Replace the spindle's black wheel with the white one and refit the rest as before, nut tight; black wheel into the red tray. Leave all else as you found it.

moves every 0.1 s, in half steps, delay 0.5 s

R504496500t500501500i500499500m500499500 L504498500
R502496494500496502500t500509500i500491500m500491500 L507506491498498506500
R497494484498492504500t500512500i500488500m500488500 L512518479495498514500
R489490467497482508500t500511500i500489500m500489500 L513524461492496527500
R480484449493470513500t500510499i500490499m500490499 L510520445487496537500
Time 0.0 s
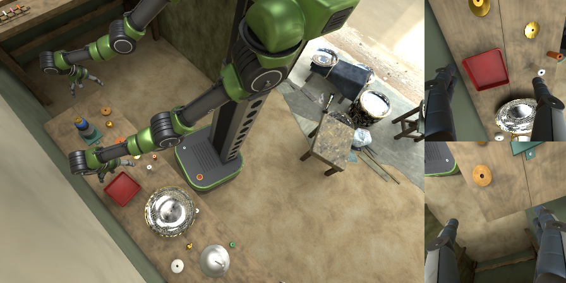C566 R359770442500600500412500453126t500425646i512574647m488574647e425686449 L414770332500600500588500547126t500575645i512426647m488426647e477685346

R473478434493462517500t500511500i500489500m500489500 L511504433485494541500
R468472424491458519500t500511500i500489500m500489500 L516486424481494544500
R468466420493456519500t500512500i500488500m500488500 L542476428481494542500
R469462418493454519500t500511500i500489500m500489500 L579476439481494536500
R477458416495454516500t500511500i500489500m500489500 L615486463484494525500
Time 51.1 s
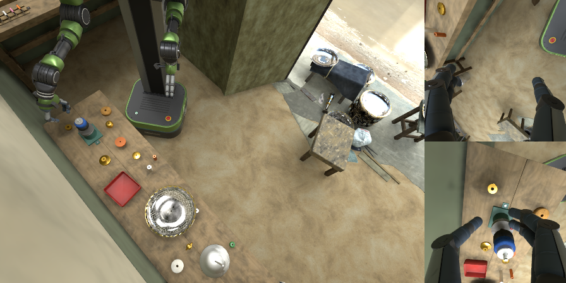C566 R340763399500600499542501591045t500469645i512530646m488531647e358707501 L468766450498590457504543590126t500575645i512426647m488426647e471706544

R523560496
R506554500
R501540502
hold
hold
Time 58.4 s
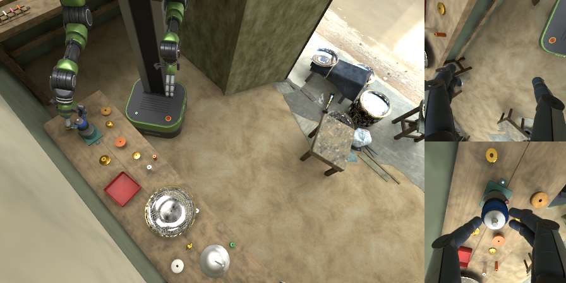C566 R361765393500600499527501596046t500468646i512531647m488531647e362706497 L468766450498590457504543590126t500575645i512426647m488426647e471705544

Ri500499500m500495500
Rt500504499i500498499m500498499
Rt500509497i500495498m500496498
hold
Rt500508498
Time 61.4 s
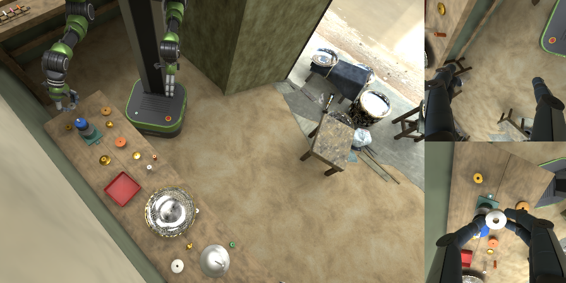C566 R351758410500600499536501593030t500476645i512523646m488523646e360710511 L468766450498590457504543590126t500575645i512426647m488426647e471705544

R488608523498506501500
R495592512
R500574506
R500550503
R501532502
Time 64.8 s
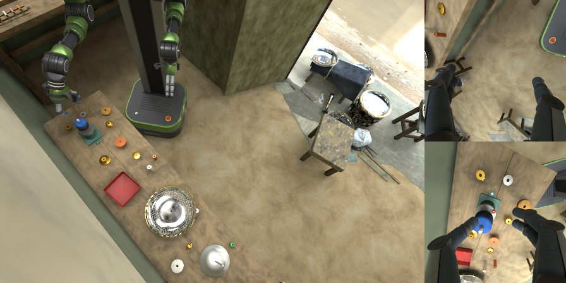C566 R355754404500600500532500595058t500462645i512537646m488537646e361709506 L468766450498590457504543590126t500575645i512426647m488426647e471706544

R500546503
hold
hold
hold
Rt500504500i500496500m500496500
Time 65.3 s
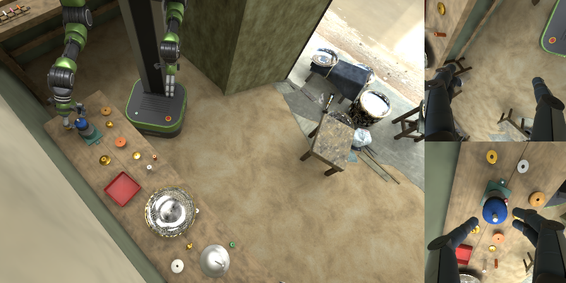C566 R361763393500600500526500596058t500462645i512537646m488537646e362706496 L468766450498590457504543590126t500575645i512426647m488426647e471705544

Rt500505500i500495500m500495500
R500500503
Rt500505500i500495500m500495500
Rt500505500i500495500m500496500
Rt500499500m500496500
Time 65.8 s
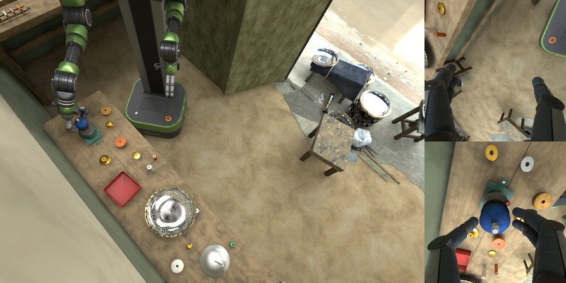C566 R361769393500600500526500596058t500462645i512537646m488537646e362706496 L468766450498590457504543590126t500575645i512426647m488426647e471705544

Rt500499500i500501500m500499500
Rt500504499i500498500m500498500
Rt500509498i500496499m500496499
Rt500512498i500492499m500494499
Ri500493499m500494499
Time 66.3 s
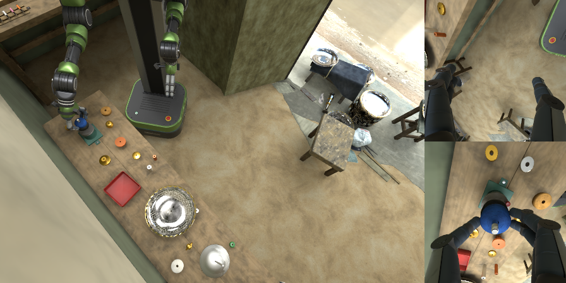C566 R361769393500600500526500596046t500468645i512531646m488531646e362706496 L468766450498590457504543590126t500575645i512426647m488426647e471705544

Ri500493499m500493499
R500498503
Ri500493499
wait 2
R500488503
R500474503
R500448503
R500428503
R500414506
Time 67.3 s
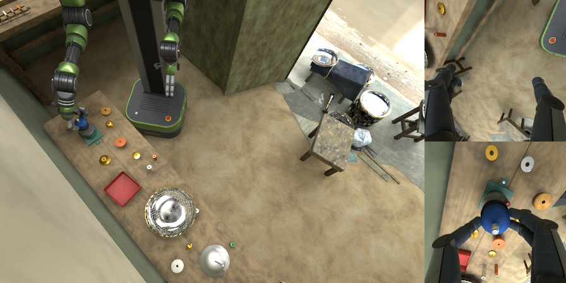C566 R361769393500600500526500596041t500470645i512529646m488529646e362706496 L468766450498590457504543590126t500575645i512426647m488426647e471705544

R501416513
R497434542500502500500
R494458572500506500500
R490492601500508500500
R488520614500508500500
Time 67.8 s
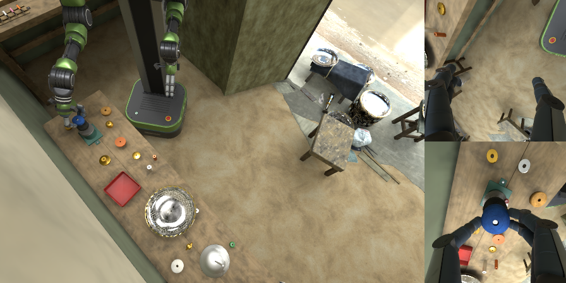C566 R361761393500600499526500596041t500470645i512529646m488529646e362706497 L468766450498590457504543590126t500575645i512426647m488426647e471705544

R488552614501508502500
R488576606501508502500
R492594597503510500500
R492604592502510499500
R492606592500510500500
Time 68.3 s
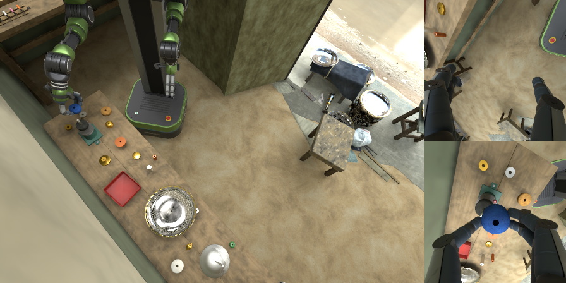C566 R360751402500600499529501596041t500470645i512529646m488529646e362708505 L468766450498590457504543590126t500575645i512426647m488426647e471705544

R491606593500508500500
R491604587500508500500
R492604579500506500500
R495600558
R497596537
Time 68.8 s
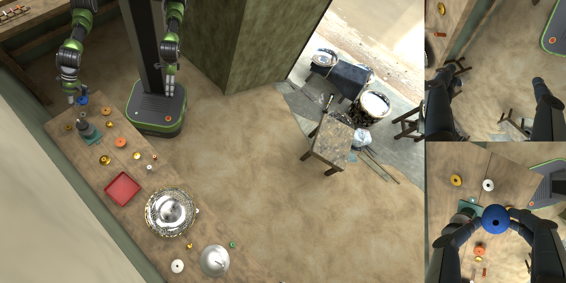C566 R358766423500600500535500594041t500470645i512529646m488529646e361711526 L468766450498590457504543590126t500575645i512426647m488426647e471706544

R499582517500502500500
R500566506
R501544502
R501526502t500506499i500495499m500495499
Rt500502500i500498500m500498500
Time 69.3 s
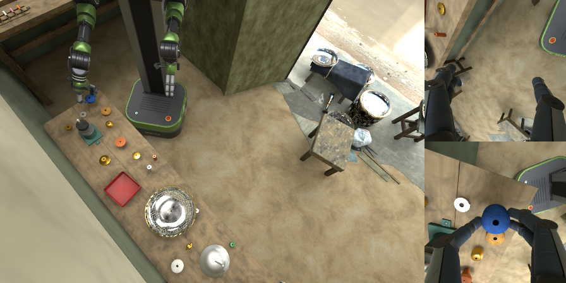C566 R356789440500600500539500592041t500470645i512529646m488529646e361710539 L468766450498590457504543590126t500575645i512426647m488426647e471706544

Rt500499500i500501500m500501500
Rt500498500i500502500m500502500
Rt500497500i500504500m500504500
Rt500496500i500504500m500504500
Rt500493500i500507500m500506500
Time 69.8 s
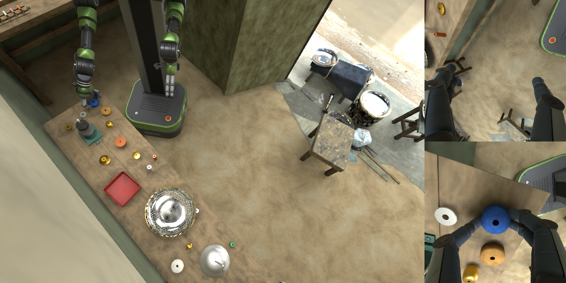C566 R356801441500600500540500592041t500470645i512529646m488529646e361711537 L468766450498590457504543590126t500575645i512426647m488426647e471706544

Rt500495500i500505500m500505500
hold
hold
R500498500
hold
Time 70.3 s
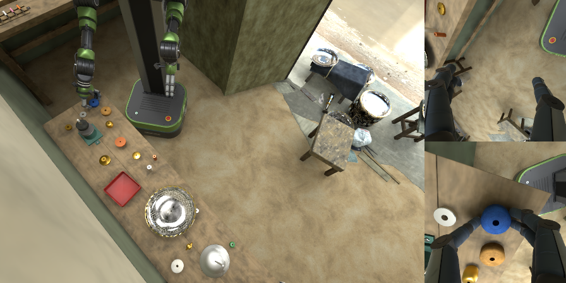C566 R356801442500600500540500592050t500466645i512533647m488533646e361711537 L468766450498590457504543590126t500575645i512426647m488426647e471706544

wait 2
R500488503
R500474503
R500452503
R500430497t500497500i500503500m500503500
R501414483500498500500
R504406465500496500500i500502500
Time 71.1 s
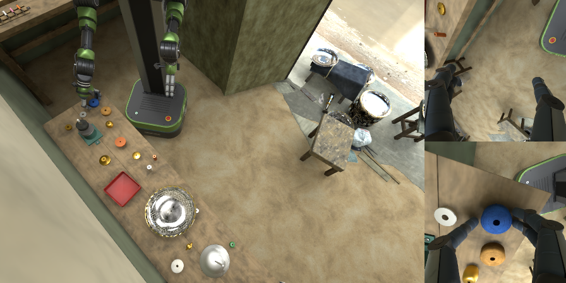C566 R356801441500600500540500592058t500462645i512537647m488537646e361711537 L468766450498590457504543590126t500575645i512426647m488426647e471706544

R507402444500494500500
R508398424500492500500
R509396413500492500500
R509396410500492500500
R509396410500492500500
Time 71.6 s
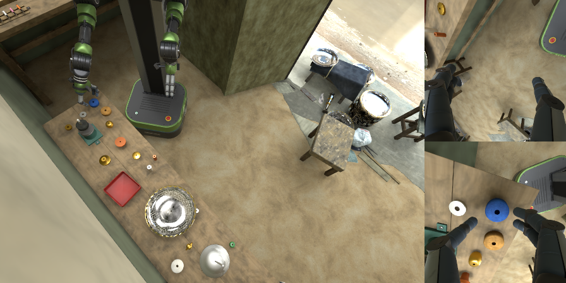C566 R356789440500600500540500592062t500460645i512539647m488539646e361710540 L468766450498590457504543590126t500575645i512426647m488426647e471706544

R509400410500490500500
R509410404500490500500
R510426396500490500500
R511452387500492500500
R512476386500492500500
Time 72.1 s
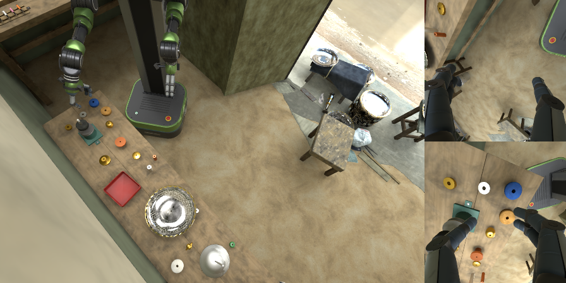C566 R357771426500600500536500593063t500459645i512539647m488539646e361711529 L468766450498590457504543590126t500575645i512426647m488426647e471706544

R509512410
R507542441499496498500
R503568473
R502580493497498500500
R500582500
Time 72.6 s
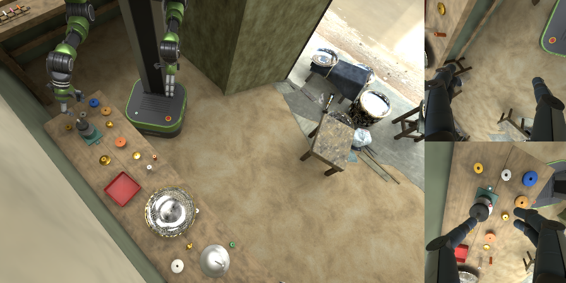C566 R360754403500600500529500596063t500459645i512539647m488539646e362709508 L468766450498590457504543590126t500575645i512426647m488426647e471706544

R500578503
R501560502
R500542503
hold
R500508503
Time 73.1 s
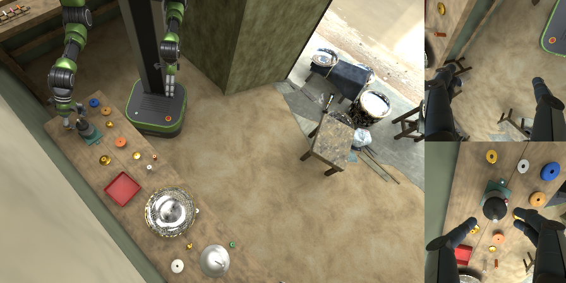C566 R361764393500600500526500596063t500459645i512539647m488539646e362706496 L468766450498590457504543590126t500575645i512426647m488426647e471705544

hold
Rt500504500i500496500m500496500
Rt500505500i500495500m500495500
Rt500505500i500495500
Rt500505500i500495500m500495500
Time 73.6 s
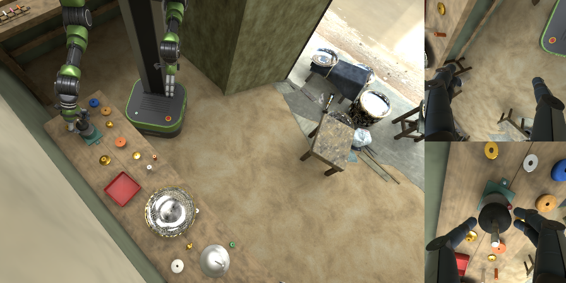C566 R361774393500600500526500597063t500459645i512539647m488539646e362705496 L468766450498590457504543590126t500575645i512426647m488426647e471706544

Rt500505500i500495500m500495500
Rt500505500i500495500m500495500
R500500503t500499500i500500499m500499500
Rt500503500i500497500m500498500
Rt500508499i500494499m500495499
Rt500511498i500492499m500493499
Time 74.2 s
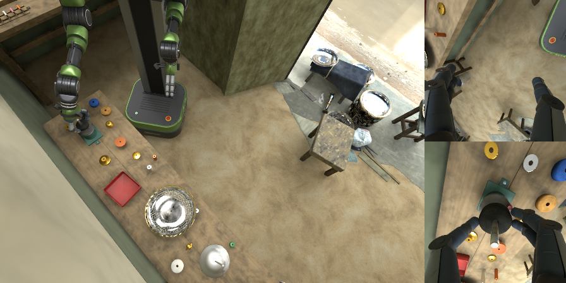C566 R361774393500600500526500597053t500464645i512534647m488535646e362705496 L468766450498590457504543590126t500575645i512426647m488426647e471705544

hold
Rt500511498i500492499m500492499
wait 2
R500486503
R500472503
R501446502
R501424502
R500408503
R500402506
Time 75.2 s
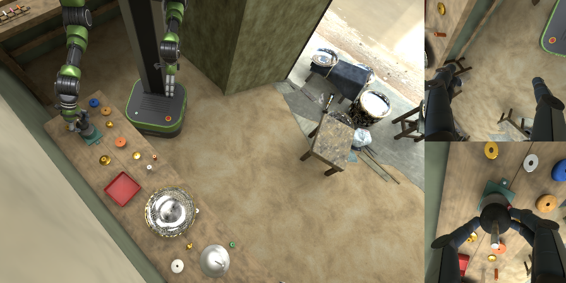C566 R361775393500600500526500597045t500468645i512530647m488530646e362705496 L468766450498590457504543590126t500575645i512426647m488426647e471705544

R500410518
R500424537
R502454572
R501486605
R500520625
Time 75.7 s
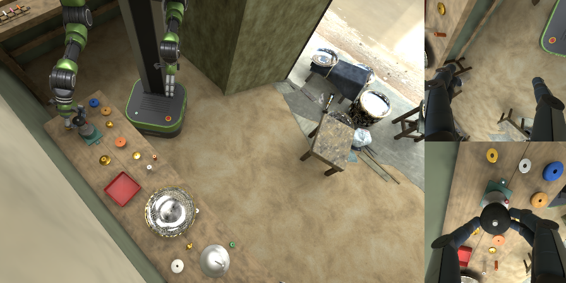C566 R361762393500600499526501597045t500468645i512530647m488530646e362706497 L468766450498590457504543590126t500575645i512426647m488426647e471705544

R499546630
R500568625
R502582621
R502590615
R501588611
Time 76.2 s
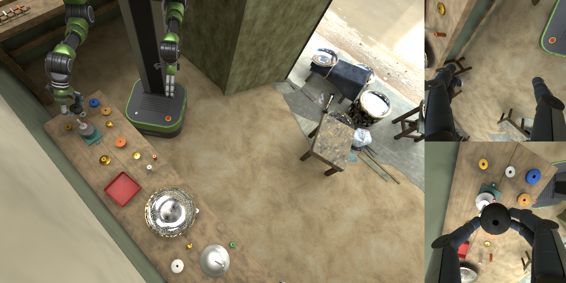C566 R361751405500600499526501596045t500468645i512530647m488530647e362708505 L468766450498590457504543590126t500575645i512426647m488426647e471705544

R499572594
R501554571
R501530541
hold
R501504507
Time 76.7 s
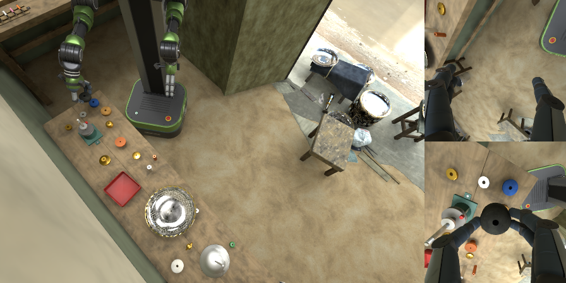C566 R361766429500600499526501597045t500468645i512530647m488530647e361711531 L468766450498590457504543590126t500575645i512426647m488426647e471706544

hold
hold
hold
B502502502
B508507508
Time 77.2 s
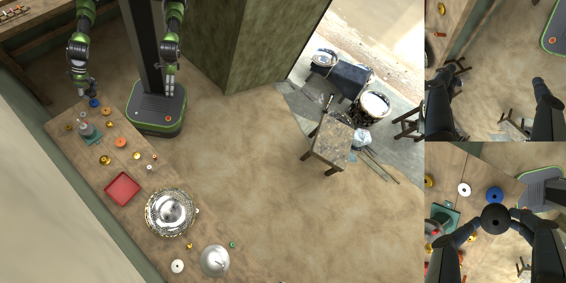C566 R361775441500600499526501597045t500468645i512530647m488530647e360710543 L468766450498590457504543590126t500575645i512426647m488426647e471706544

R500500500 B517514516
B526522524
B535530532
B541536539
B546541544
B549544547
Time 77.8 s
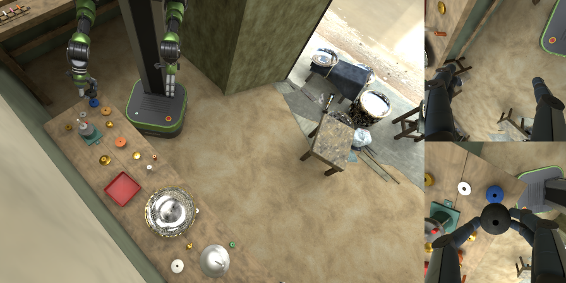C566 R362775440500600499525501597045t500468645i512530647m488530647e361710542 L469766450498590457503543590126t500575645i512426647m488426647e472706543

B552546549
B552546549
B550545548
B547542545
B543538541
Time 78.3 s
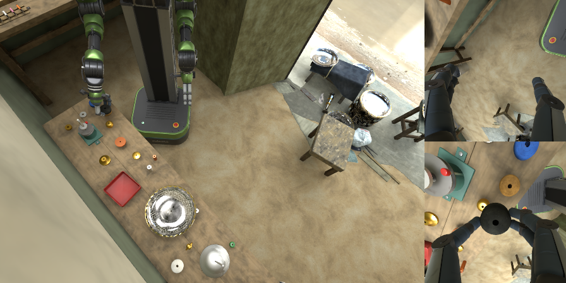C566 R388775413500600500514500599045t500468645i512530647m488530647e374710515 L493766436504590457493543590126t500575645i512426647m488426647e485706530

B537533535
B529526528
B521518520
B512510512
hold
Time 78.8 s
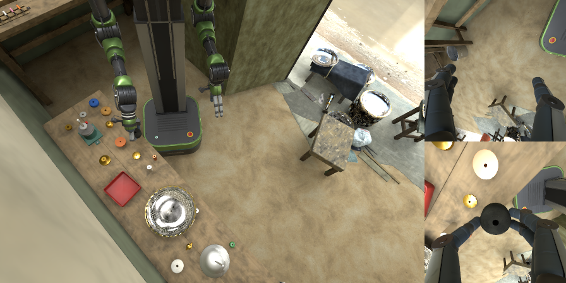C566 R427775384500600500498500600045t500468645i512530647m488530647e399710480 L527767423510590458479543588126t500575645i512426647m488426647e506706513

hold
hold
hold
hold
hold
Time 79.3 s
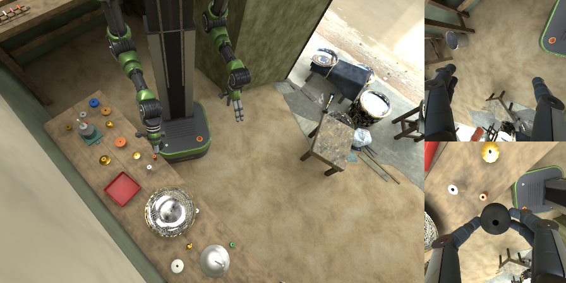C566 R456775368500600500488500599045t500468645i512530647m488530647e415710464 L551767417514590459469543585126t500575645i512426647m488426647e518705507

hold
hold
hold
hold
R488500489500504500500
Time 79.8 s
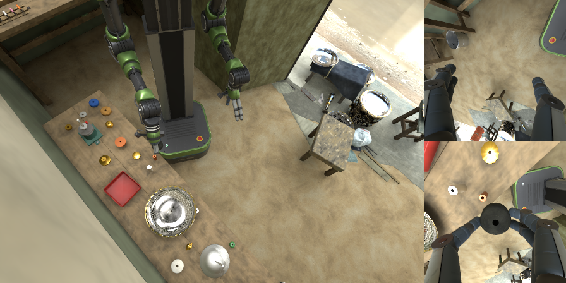C566 R455775369500600500487501599045t500468645i512530647m488530647e415710463 L550766418515590459469543585126t500575645i512426647m488426647e518706506

R476502472500508500500
R454504446500514500500
R436508422500520500500
R420510407500524500500
R413510399500528500500
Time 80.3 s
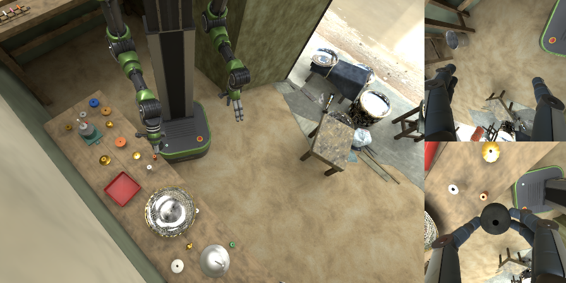C566 R456775369500600500487500599045t500468645i512530647m488530647e415710463 L551766418515590459469543585126t500575645i512426647m488426647e518706506

R410508395500528500500
R410508395498528501500
R410508395499528503500
R410508397499528503500
R411508399501528502500
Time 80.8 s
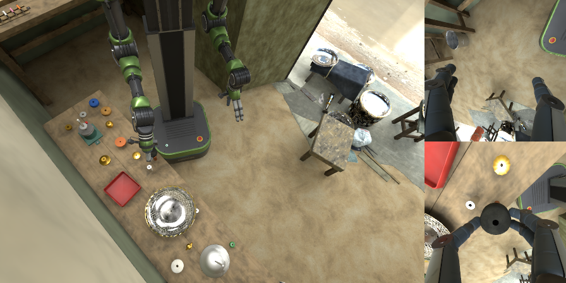C566 R447776358500600500497500600045t500468645i512530647m488530647e420711457 L551766418514590459469543585126t500575645i512426647m488426647e518706506

R415508404500526500500
R431506420498522501500
R449504441498516501500
R470500468
hold
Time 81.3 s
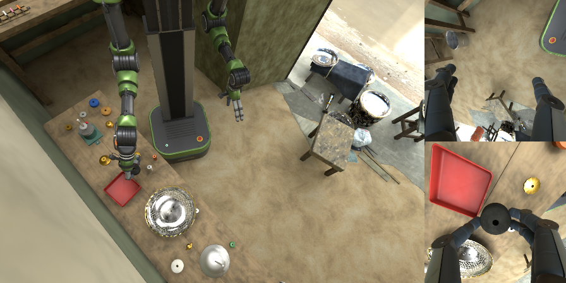C566 R428779336500600500517500598045t500468645i512530647m488530647e423710438 L551766418515590459469543585126t500575645i512426647m488426647e518706506

hold
hold
hold
hold
hold
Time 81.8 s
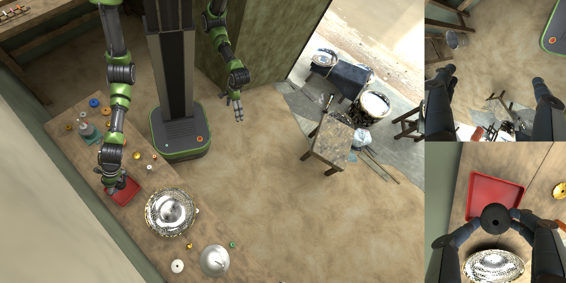C566 R415780320501600500531500595045t500468645i512530647m488530647e422707422 L551766417515590459469543585126t500575645i512426647m488426647e518705506

R501510502
R499522503
R499544503
R498560501501502502500
R498574501
R499578503
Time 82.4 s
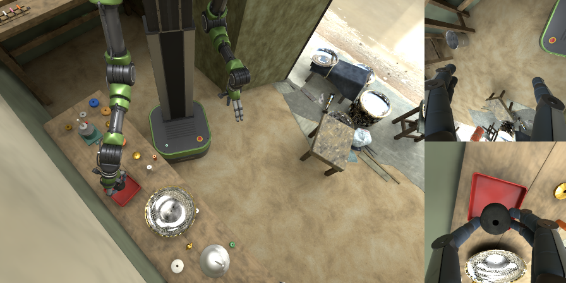C566 R414780320500600500532500595045t500468645i512530647m488530647e422707421 L551766418515590459469543585126t500575645i512426647m488426647e518706506

R499566503
R501552504
R501532502
R501518502t500506499i500494499m500495499
Rt500502500i500498500m500498500
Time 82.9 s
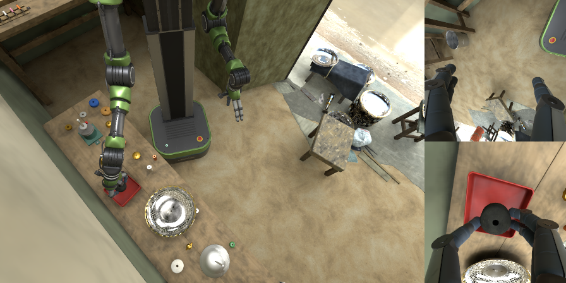C566 R414789320500600500532500595045t500468645i512530647m488530647e422706418 L551766418515590459469543585126t500575645i512426647m488426647e518706506

Rt500499500i500501500m500501500
Rt500498500i500502500m500502500
Rt500497500i500504500m500503500
Rt500496500i500504500m500504500
Rt500493500i500507500m500507500
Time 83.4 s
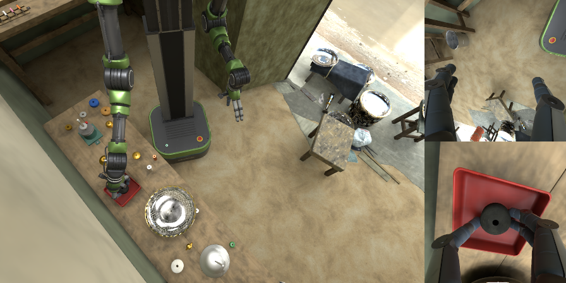C566 R414800320500600500532500595045t500468645i512530647m488530647e422704413 L551766418515590459469543585126t500575645i512426647m488426647e518705506

Rt500495500
hold
hold
hold
hold
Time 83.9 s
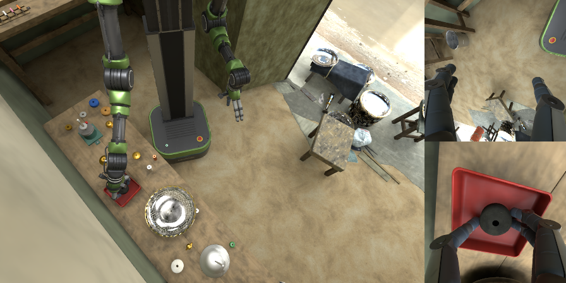C566 R414800320500600500532500595052t500465645i512534647m488533647e422704412 L551766417515590459469543585126t500575645i512426647m488426647e518706506

R501488502
R499472503
R499450504
R498432507500502500500t500497500i500502500m500502500
R489430516500510500500
R479436526500518500500t500498500m500502500
